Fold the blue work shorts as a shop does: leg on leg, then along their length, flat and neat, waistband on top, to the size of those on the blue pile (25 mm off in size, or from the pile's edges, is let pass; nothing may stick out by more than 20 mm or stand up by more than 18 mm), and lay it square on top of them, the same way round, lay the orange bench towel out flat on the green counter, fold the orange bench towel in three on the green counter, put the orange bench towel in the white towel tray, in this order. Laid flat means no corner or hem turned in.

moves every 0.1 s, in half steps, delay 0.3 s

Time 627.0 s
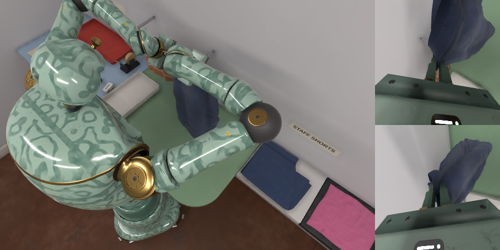C559 R513655401539575554451566443012e538608317 L488660423547575547451566443009e405608442

R499506499492500506500 L499492499492500506500
R499506499493500507500 L499492499492500506500
R499504499493500507500 L499492499492500506500
R499504499492500506500 L499492499492500506500
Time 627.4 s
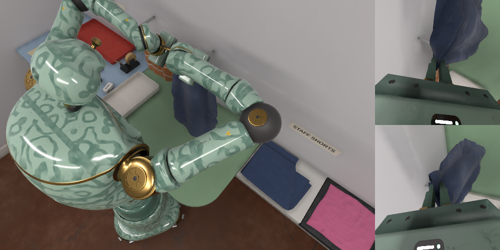C559 R513657401535579549448561440012e539609317 L488659423544579542448561440009e405608442

R497506500492500506500 L499492499493500507500
R499506499493500507500 L499492499495500506500
R499504499495500506500 L500492500493500505500
L500494500494500503500
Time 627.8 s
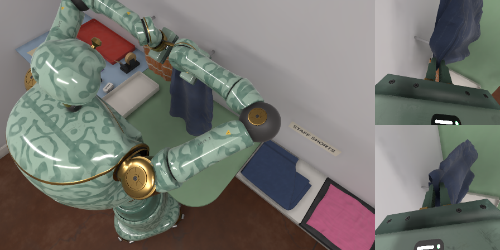C559 R513658401532584545445555437012e539609318 L488658423540583538446555437009e405607442

R499500499496500502500 L499496499497500503500
R499500499
hold
hold
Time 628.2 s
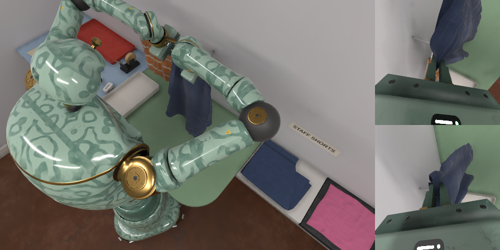C559 R513659401528587541443550434012e539610319 L488657423537586534444550434009e405607442

hold
hold
R499498499
hold
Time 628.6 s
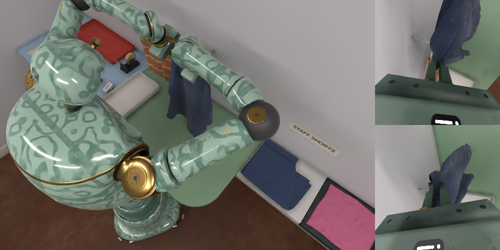C559 R513659401528587541443549434012e539610319 L488656423537586535444550434009e405607442

hold
hold
hold
hold
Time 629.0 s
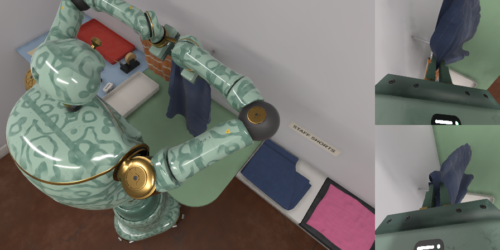C559 R513659401528587541443549434012e539610319 L488657423537586535444550434009e405607442

hold
hold
hold
hold
hold
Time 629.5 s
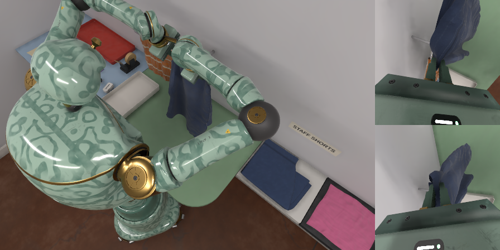C559 R513659401528587541443550434012e539610319 L488657423537586535444550434009e405607442

hold
hold
hold
hold
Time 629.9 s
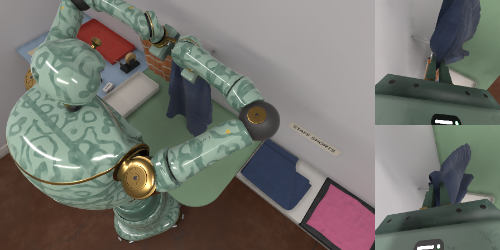C559 R513659401528587541443550434012e539610319 L488657423537586535444550434009e405607442

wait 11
R500498497
R506498497 L506500500
R514498497 L514500497
R525500496 L524500495
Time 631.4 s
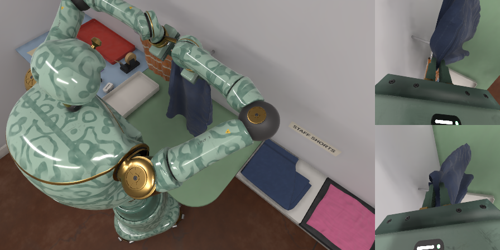C559 R513659401528587541443550434012e539610319 L488657423537586535444550434009e405607442

R532500494 L532500494
R539500492 L539500492
R543500491 L545502492
R545502489 L546504491
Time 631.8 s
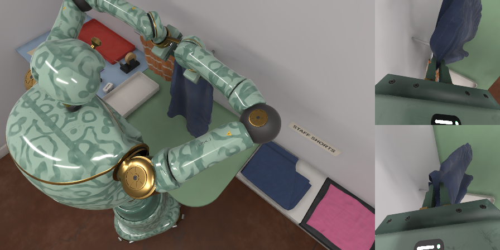C559 R517660401528587541443549434012e540612316 L492657422536586535444550434009e410607440

R545502489 L545504489
R546502491 L545502489499500499500
R545504489 L545504489
R543504488 L545506489
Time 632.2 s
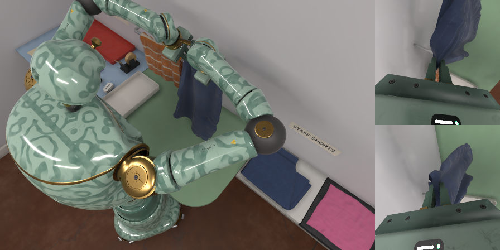C559 R527660399528587541443549434012e543615310 L502658420536586535444550434009e419609436

R543504488 L543506488
R543504488 L542506487500500500500
R543504488503500500500 L545506487
R546504485 L549506485
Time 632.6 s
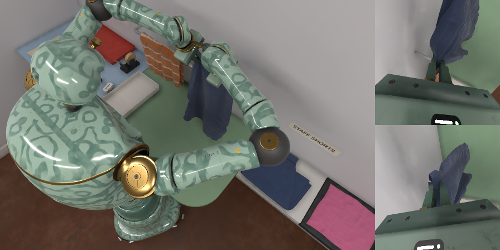C559 R537661397528587541443549434012e545619305 L512659418536587534444550434009e427612431

R549506482 L552508482
R553508481 L553508481
R554510482 L553508481
R549510482 L549512482
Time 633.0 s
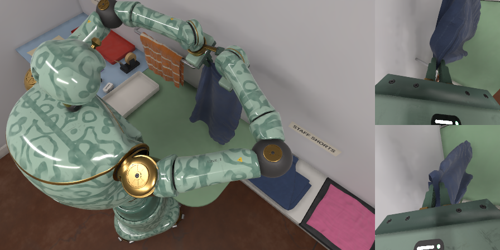C559 R547663394528587542443550434012e547624299 L523661415536587534443549434009e436615424

R542512484 L542514484
R529514489 L529514489
R514518494 L515518495
R499530499 L500528500
